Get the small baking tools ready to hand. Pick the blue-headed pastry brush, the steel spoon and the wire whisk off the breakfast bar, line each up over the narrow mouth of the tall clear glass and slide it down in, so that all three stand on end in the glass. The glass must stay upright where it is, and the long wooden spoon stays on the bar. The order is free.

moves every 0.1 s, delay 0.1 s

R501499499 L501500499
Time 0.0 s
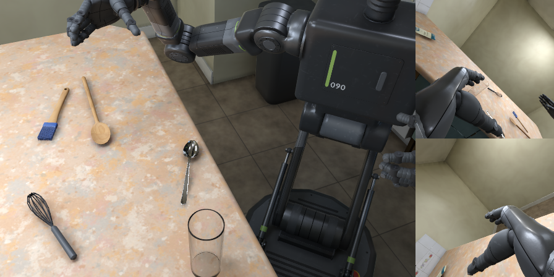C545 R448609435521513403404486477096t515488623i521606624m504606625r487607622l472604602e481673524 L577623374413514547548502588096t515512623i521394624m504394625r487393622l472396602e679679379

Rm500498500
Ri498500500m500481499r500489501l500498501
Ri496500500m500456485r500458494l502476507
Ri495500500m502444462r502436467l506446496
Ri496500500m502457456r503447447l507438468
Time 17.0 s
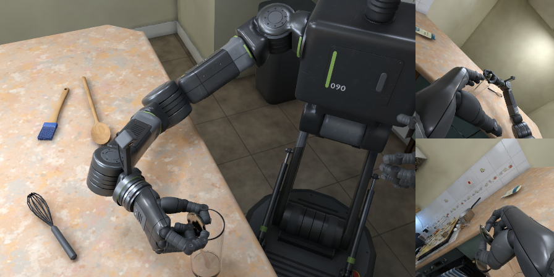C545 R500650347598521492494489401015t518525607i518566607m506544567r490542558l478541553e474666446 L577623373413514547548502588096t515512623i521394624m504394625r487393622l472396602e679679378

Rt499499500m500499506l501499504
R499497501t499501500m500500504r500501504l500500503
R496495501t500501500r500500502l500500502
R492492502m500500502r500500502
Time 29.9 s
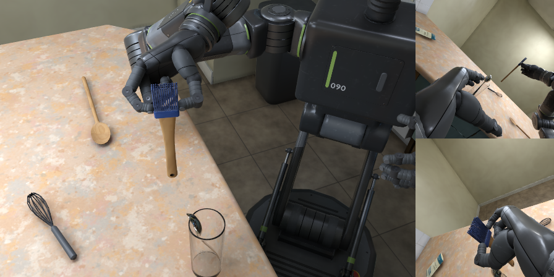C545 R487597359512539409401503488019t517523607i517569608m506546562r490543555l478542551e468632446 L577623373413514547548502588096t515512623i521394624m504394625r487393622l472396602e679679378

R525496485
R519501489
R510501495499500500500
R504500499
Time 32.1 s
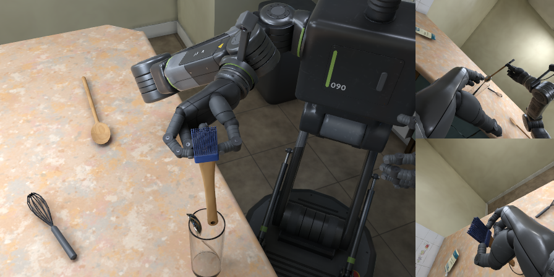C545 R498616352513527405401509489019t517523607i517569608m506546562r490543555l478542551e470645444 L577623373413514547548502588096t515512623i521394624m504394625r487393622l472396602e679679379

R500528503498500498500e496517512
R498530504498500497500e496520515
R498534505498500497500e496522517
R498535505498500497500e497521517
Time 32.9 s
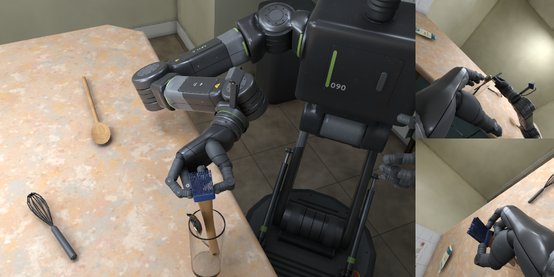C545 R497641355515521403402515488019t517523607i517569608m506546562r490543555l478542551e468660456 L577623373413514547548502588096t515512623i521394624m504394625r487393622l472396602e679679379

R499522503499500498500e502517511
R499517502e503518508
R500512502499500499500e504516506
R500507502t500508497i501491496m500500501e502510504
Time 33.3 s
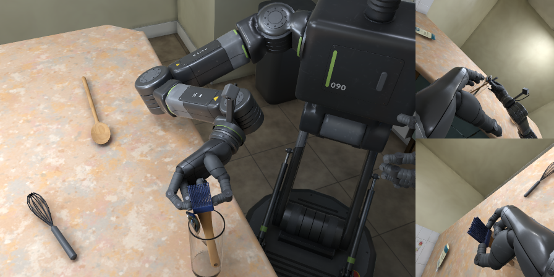C545 R497648356515519403402516488019t517523607i517569608m506546562r490543555l478542551e469666459 L577623374413514547548502588096t515512623i521394624m504394625r487393622l472396602e679679379

R500503501t501510496i502489495
Rt500511496i502488495
Rt500507498i501492497
Rt500509497i502490496
Rt500504498i501495498
Rt501500500i500499500
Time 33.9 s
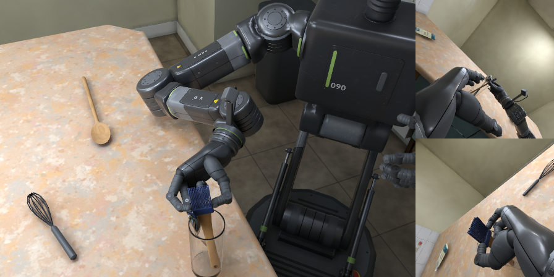C545 R497649356515519403402517488019t517523607i517569608m506546563r490543555l478542551e469667460 L577623374413514547548502588096t515512623i521394624m504394625r487393622l472396602e679679379

Rt500499500i500501500
Rt500498500i500502500
Rt499497500i500502500
Rt499497500i499503500
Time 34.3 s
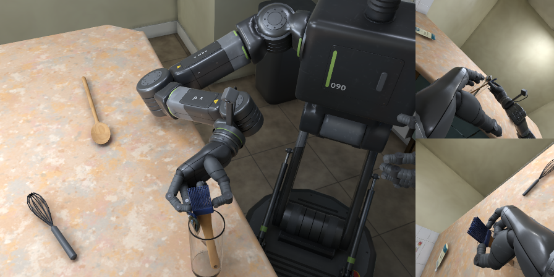C545 R497649356515519403402517488022t517521607i517571608m506546563r490543555l478542551e469667460 L577623374413514547548502588096t515512623i521394624m504394625r487393622l472396602e679679379

Rt498495500i499505500m500499504r500498504l500499503
Rt499497500m500498507
Rm500498507r500498507l501498506
Rm500499507r500500504
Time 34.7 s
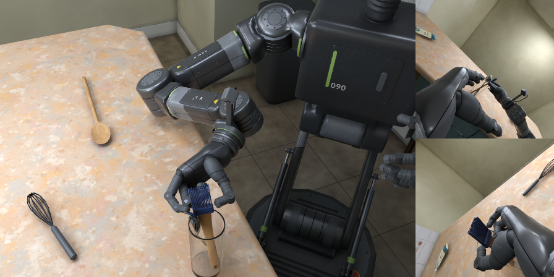C545 R497649356515519403402517488028t516517607i516576608m506544569r490541560l478540554e469667460 L577623373413514547548502588096t515512623i521394624m504394625r487393622l472396602e679679379

R500498502r500500503l500500503
R500495505m500500503r500500502l500500502
R499491510m500500502r500500502
R499487514r500500502l501500502
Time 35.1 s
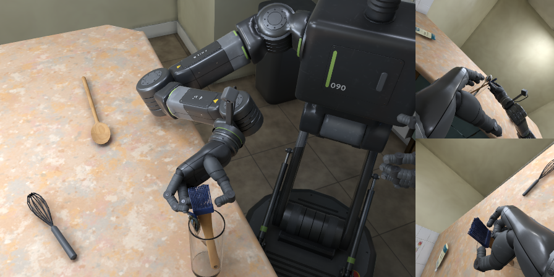C545 R496648357515519403402517488028t516517607i516576608m506543574r490541564l478539558e469667461 L577623373413514547548502588096t515512623i521394624m504394625r487393622l472396602e679679379

R498483519r500500502
R498480523l501500501
R497478526r500499501
R498478525e491484515
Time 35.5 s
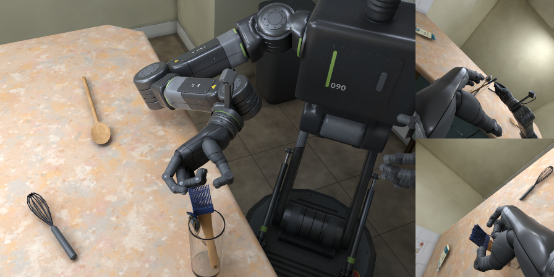C545 R495640366515519403402517488028t516517607i516576608m506543574r490541565l479539559e466663465 L577623374413514547548502588096t515512623i521394624m504394625r487393622l472396602e679679379

R498482520
R499490510
R500497503
hold
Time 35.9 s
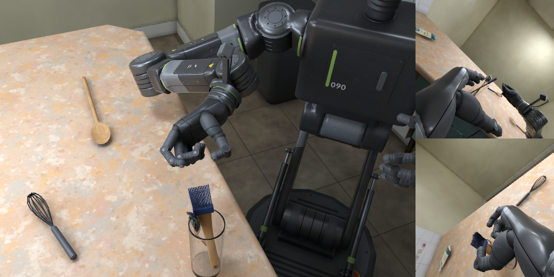C545 R495636371515519403402517488028t516517607i516576608m506543574r490540566l479539559e464659468 L577623374413514547548502588096t515512623i521394624m504394625r487393622l472396602e679679379

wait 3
Rt501500501i500501502m500500501
Rt502496508i500507510m500501512
Rt502486515i502518516m499510532
Rt498477515i505525513m499539546
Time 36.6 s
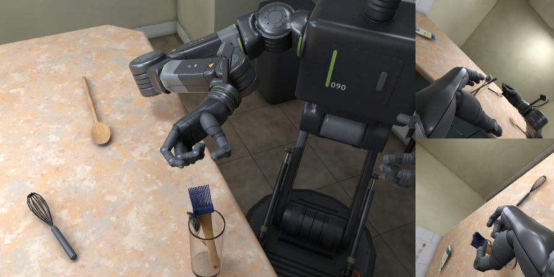C545 R495636371515519403402517488037t517512615i516585618m506544587r490540566l479539559e464659468 L577623374413514547548502588096t515512623i521394624m504394625r487393622l472396602e679679379

Rt498476509i506518507m500560538
Rt499485502i506508501m501546520
Rt500494500i504502500m501527503
Rt500497499i502503499m501512499
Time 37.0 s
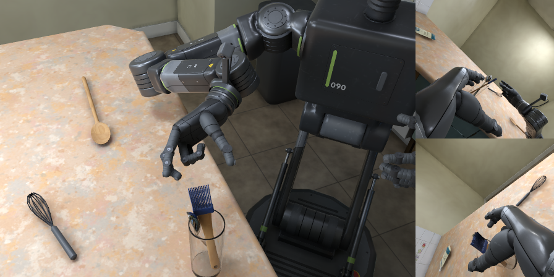C545 R495636371515519403402517488096t516490623i523603625m506599626r490540566l479539559e464659468 L577623374413514547548502588096t515512623i521394624m504394625r487393622l472396602e679679379

hold
Rt499504501i500499501m500499500
R498496503502499501500t499510501i500489501m500490500
R494492506506497503500t499516501i500484501m500487500
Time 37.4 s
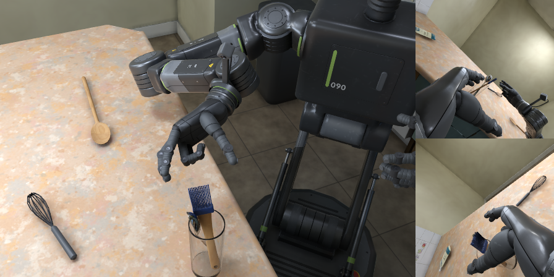C545 R495636371515519403402517488096t515490623i524605624m506604625r490540566l479539559e464659469 L577623374413514547548502588096t515512623i521394624m504394625r487393622l472396602e679679379

R486489506510495505500t500514500m500488500
R478490504513494506500t500512500i500490500m500488500
R470492501515493507500t500506500m500488500
R464495499516493508500t500507500i500494500m500495500
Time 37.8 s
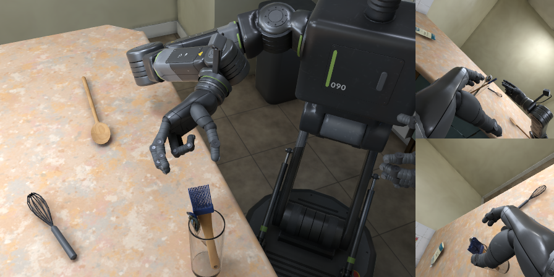C545 R488633373520534408402512484066t515507624i524588625m506588625r490540566l479539559e461652475 L577623374413514547548502588096t515512623i521394624m504394625r487393622l472396602e679679379

R458498498517492508500t500504500i500496500m500496500
R455502498517491509500t500501500i500500499m500499500
R451506500516491509500t501509500i500496500m500494500r500500499l500500499
R447510503515491510500t501500500i500499500m500499500r500500501l500499500
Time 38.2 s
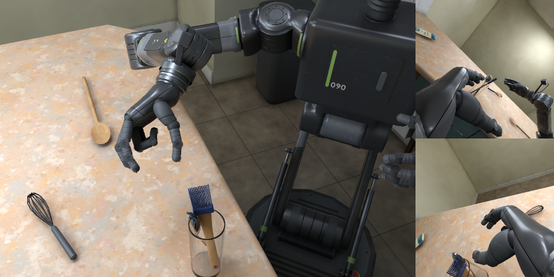C545 R471634372525557422404506474057t515511624i524584625m506582625r490540566l479539559e460647480 L577623374413514547548502588096t515512623i521394624m504394625r487393622l472396602e679679379

R446514506514491509500t500509499i500494500m500496499r500500499l500500499
R446517508513491509500t499497500i500499500m500502500r500500501l500500501e499494511
R448519510512492508500e499495509
R448521512511492508500i500502500e500498509
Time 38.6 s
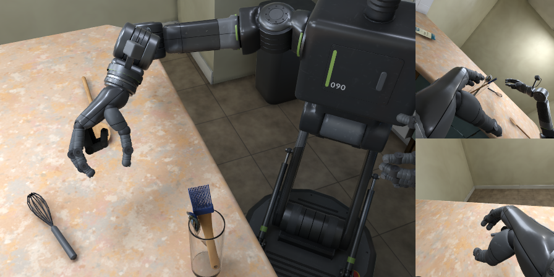C545 R447642376526575439408500461051t515515624i524580625m506581625r490540566l478539559e460644484 L577623374413514547548502588096t515512623i521394624m504394625r487393622l472396602e679679378

R450523514510492507500
R451524515509492507500
R452526516508492506500
R454527516508491506500
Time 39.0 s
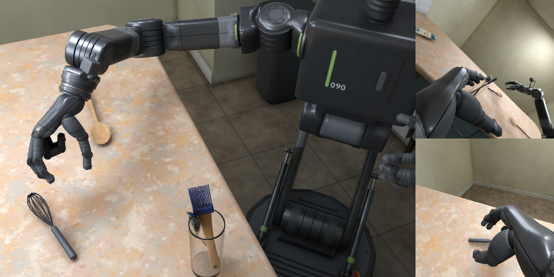C545 R426653382525584452413498451054t515513624i524581625m506581625r490540566l478539560e460645486 L577623374413515547548502588096t515512623i521394624m504394625r487393622l472396602e679679379

R457528516508492505500
R460528516508492505500
R466527514507493504500
R472524511506493504500
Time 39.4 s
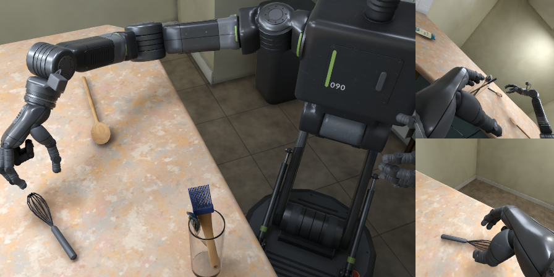C545 R411664388525590463419499442054t515513624i524581625m506581625r490540566l478539560e460646482 L577623374413515547548502588096t515512623i521394624m504394625r487393622l472396602e679679379

R481522507505494504500
R488521503504494503500
R495515500503496502500
hold
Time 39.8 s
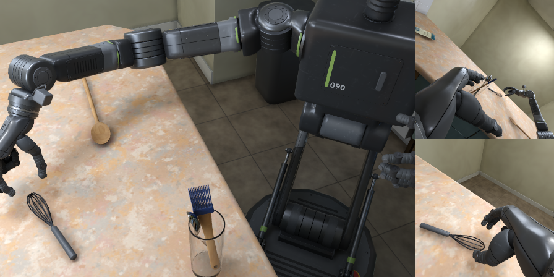C545 R403674391525593472424500435054t515513624i524581625m506581625r490540566l478539560e460648477 L577623374413515547548502588096t515512623i521394624m504394625r487393622l472396602e679679379

hold
hold
hold
hold
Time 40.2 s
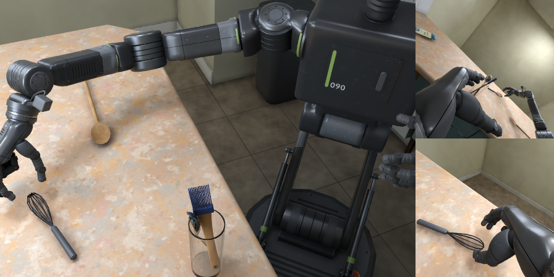C545 R403674390524593472424500435054t515513624i524581625m506581625r490540566l478539560e460648477 L577623374413515547548502588096t515512623i521394624m504394625r487393622l472396602e679679379

R502498500
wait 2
R505507497
R509516494
R510522492
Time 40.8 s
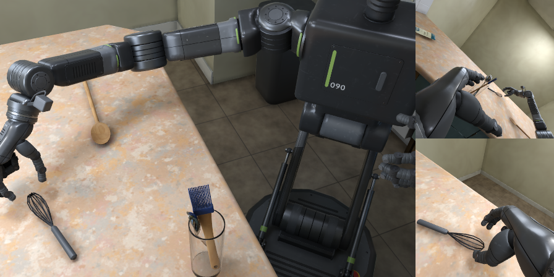C545 R404676390524593472424500435054t515513624i524581625m506581625r490540566l478539560e461649477 L577623374413515547548502588096t515512623i521394624m504394625r487393622l472396602e679679379

R508520493
R507516494e500504501
R506511495
R503505498
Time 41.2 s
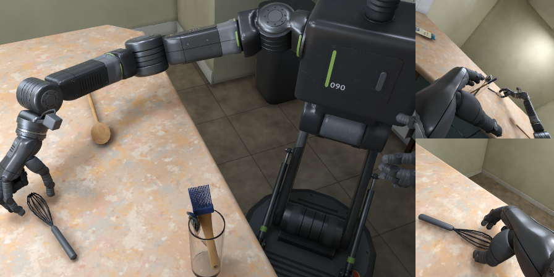C545 R407685387524593472424500435054t515513624i524581625m506581625r490540566l478539560e461652478 L577623374413515547548502588096t515512623i521394624m504394625r487393622l472396602e679679378

R502501500
hold
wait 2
Rt500506500i500495500m500495500
hold
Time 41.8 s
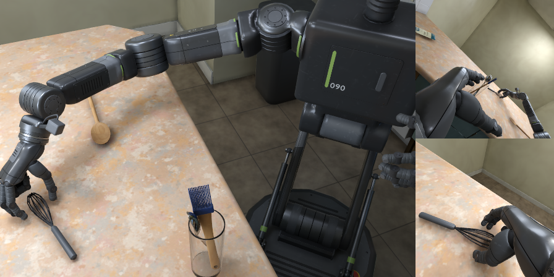C545 R407685386524593472424500435052t515513624i524581625m506581625r490540566l478539560e461652478 L577623374413515547548502588096t515512623i521394624m504394625r487393622l472396602e679679378

Ri500495500m500495500
Rt500504500i500495500m500495500
Rt500504500i500495500m500495500
Rm500495500
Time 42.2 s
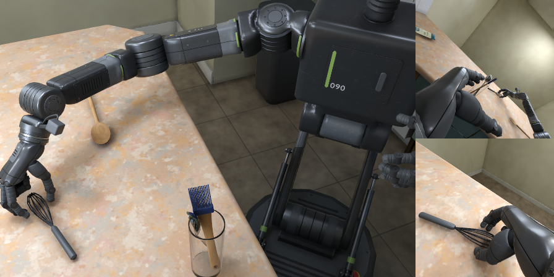C545 R407685386524593472424500435039t515520624i524574625m506574625r490540566l478539560e461652478 L577623374413515547548502588096t515512623i521394624m504394625r487393622l472396602e679679378

Rt500504500i500496500m500495500
Rt500504500i500496500m500495500
Rt500504500i500496500m500495500
Rt500499500i500496500m500501500
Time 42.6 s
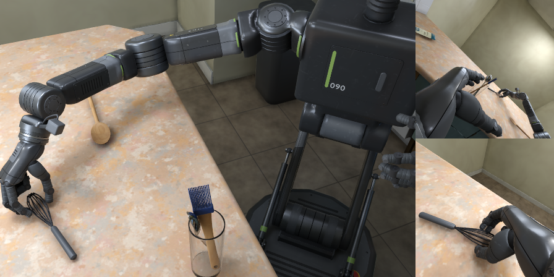C545 R407685386524593472424500435032t515522625i524570625m506570626r490540566l478539560e461652478 L577623374413515547548502588096t515512623i521394624m504394625r487393622l472396602e679679378

Rt501507499i500498500m500497499
Rt502520495i499493498m500492497r500500497l501500498
Rt503532489i498488496m500485494
Rt502524493i498489497m500488496r500500497l501501497
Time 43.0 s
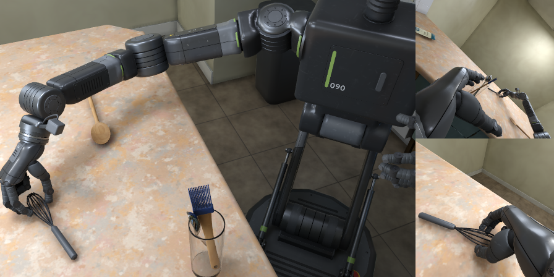C545 R407685386524593472424500435029t515525624i524568625m506569625r490540565l479539559e461652478 L577623374413515547548502588096t515512623i521394624m504394625r487393622l472396602e679679378

Rt501524493i498488497m499487496r500500497l501500497
Rt501521494i499488497m499488496r500500497
R501498500t501523493m499487495r500500497l500500498
R501494500t501526491i499486496m500486494r500500497l500500498
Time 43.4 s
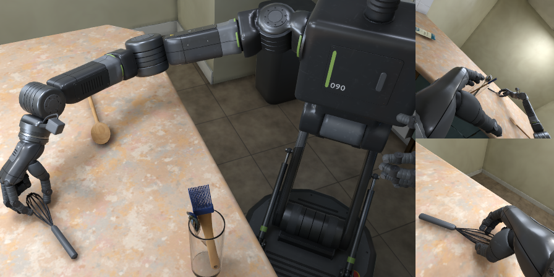C545 R407685386524593472424500435025t516527624i524567625m506568625r490540561l479539556e461652478 L577623374413514547548502588096t515512623i521394624m504394625r487393622l472396602e679679378

R501489500t501524492i498487497l500500498
R501482501t500521493i498490497m500488495r500501497l500501498
R502476501l500501498
R502469501r500501498
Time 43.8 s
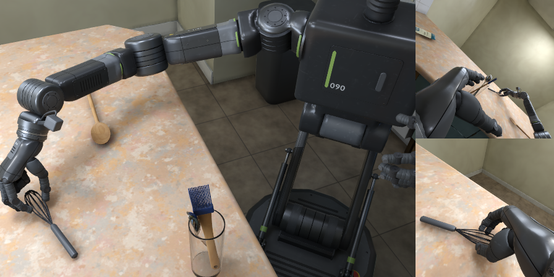C545 R407679387524593472424500435024t515527624i524565624m506568625r490541558l478540553e461650477 L577623374413515547548502588096t515512623i521394624m504394625r487393622l472396602e679679378

R502463500
R501460500m500487495r500501499l500501499
R501463500
R501470500
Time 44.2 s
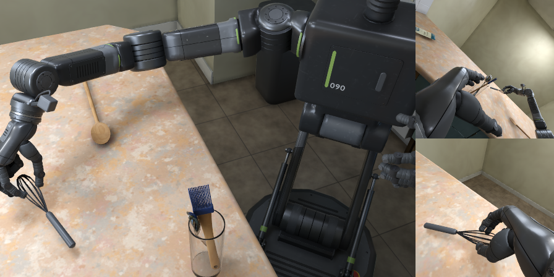C545 R407665386524593472424500435024t515527624i524565624m506568625r490542557l478541552e460645474 L577623374413514547548502588096t515512623i521394624m504394625r487393622l472396602e679679378

R502480500r500501499
R502489500
hold
R501498501
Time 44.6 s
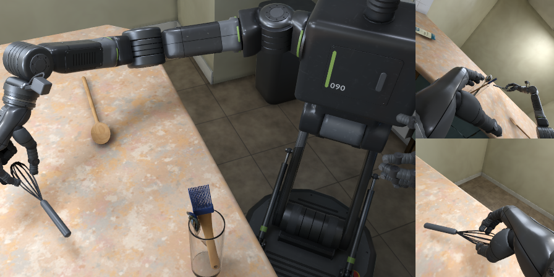C545 R407660386524593472424500435024t515527624i524565624m506568625r490542556l478542551e460643473 L577623374413515547548502588096t515512623i521394624m504394625r487393622l472396602e679679378

hold
R502497500
R505488497500500502500
R510476494501498505500
R517465489501496510500
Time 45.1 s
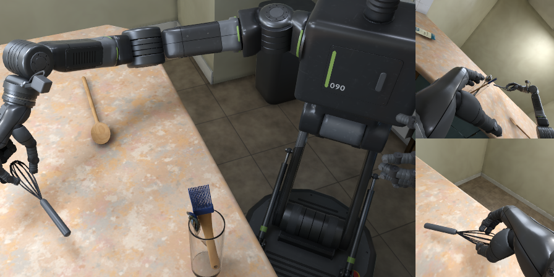C545 R408656385522594473425498434024t514527624i524565624m506568625r490542556l478542551e460642472 L577623374413515547548502588096t515512623i521394624m504394625r487393622l472396602e679679378

R523459485502495513500
R527455482502494516500e501485491
R529453480503493516500e502480485
R532453479503493516500t502522493m500486494r499501500
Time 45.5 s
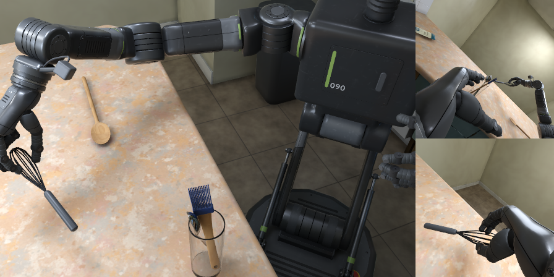C545 R419638377502597478433485427024t515527624i524565624m506568625r490542556l478542551e461636468 L577623374413514547548502588096t515512623i521394624m504394625r487393622l472396602e679679379

R534454479503493516500t502525491i499490497m500485493
R536454480503493516500
R536456481504492516500m500485494
R538457481504492516500
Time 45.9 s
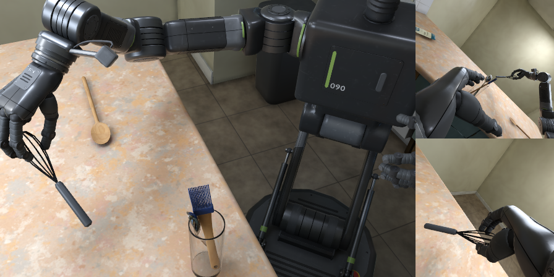C545 R432620369482597482446475420023t515528624i524564624m506568625r490543556l478542551e463629460 L577623374413514547548502588096t515512623i521394624m504394625r487393622l472396602e679679378

R540459481504492517500
R543462482504493517500
R545463483504492517500
R547466485505492516500e515477479
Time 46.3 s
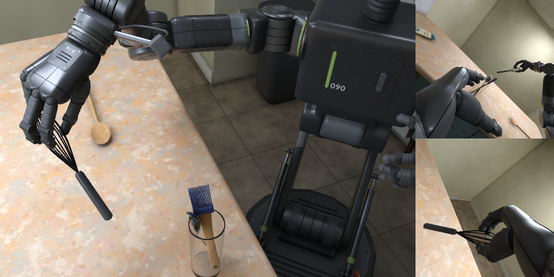C545 R446607362464592484460469414023t515528624i524564624m506568625r490543556l478542551e468621450 L577623374413514547548502588096t515512623i521394624m504394625r487393622l472396602e679679378

R549468486505492516500e516476481
R551471488505492517500
R553475489506492517500
R554479491506493517500
